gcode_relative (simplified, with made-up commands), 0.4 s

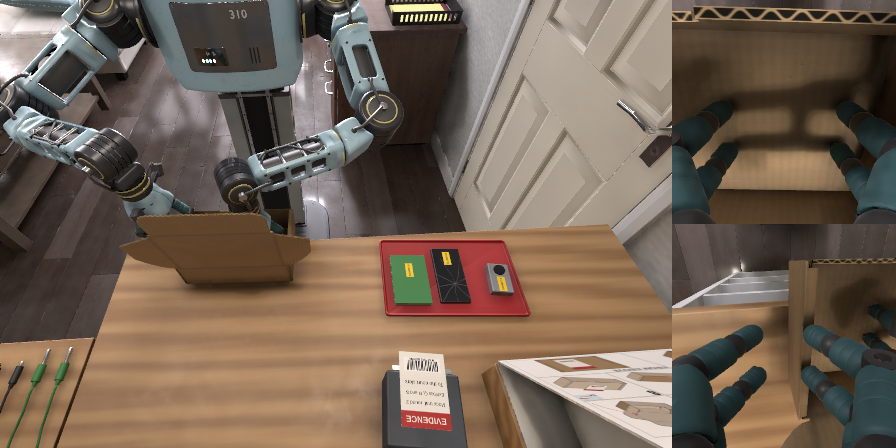R 433 -140 882, 1 14 -99, 4 99 14, 29, tips 19 -23 131, 19 22 131, -19 22 131, -19 -22 131. L 445 29 817, 0 0 -100, 2 100 0, 76, tips 19 46 131, 19 -46 131, -19 -46 131, -19 47 131. Base. Camera 893 174 1478, -61 5 -79, 8 100 0

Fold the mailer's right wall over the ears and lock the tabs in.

T1 G91 G1 X0.1 Y0.1 Z-5.9 A0.0 B0.0 C0.0 S30.6
T1 M100 (index) 0.0 1.1 0.2
T1 M100 (middle) 0.0 1.2 0.5
T2 G91 G1 X-0.3 Y0.1 Z0.2 A0.0 B0.0 C0.0 S61.0
